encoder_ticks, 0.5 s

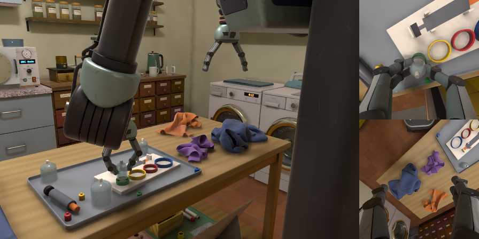R joints 61 -22 47 -11 -110 -74, 642 -27 341, 0 0 -100, 0 100 0, 126, tips 0 -75 146, 12 74 147, -12 74 147. L joints -3 18 97 18 -94 106, 405 334 68, 0 0 -100, 24 -97 0, 23, tips 0 20 145, 12 -19 146, -12 -21 146. Torso joints 886. Base. Camera -372 261 429, 96 -12 -27, -12 -99 2
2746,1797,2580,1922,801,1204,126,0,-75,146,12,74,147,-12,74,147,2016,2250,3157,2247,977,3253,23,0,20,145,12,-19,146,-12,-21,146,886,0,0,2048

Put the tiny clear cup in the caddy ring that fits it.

2746,1797,2580,1922,801,1204,126,0,-75,146,12,74,147,-12,74,147,2015,2241,3132,2238,1001,3245,7,0,5,139,12,-8,142,-12,-8,142,886,0,0,2048
